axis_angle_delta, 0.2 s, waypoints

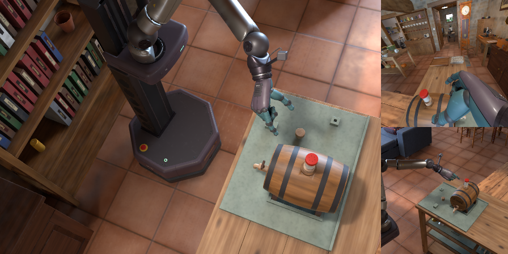R 697 -110 405, 72 -3 -70, -2 -100 3, 57, tips 15 -2 124, 15 96 125, 6 44 74, -10 40 66, -22 39 60. Base. Camera 892 -639 1547, -34 29 -90, 84 53 -14

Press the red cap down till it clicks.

done
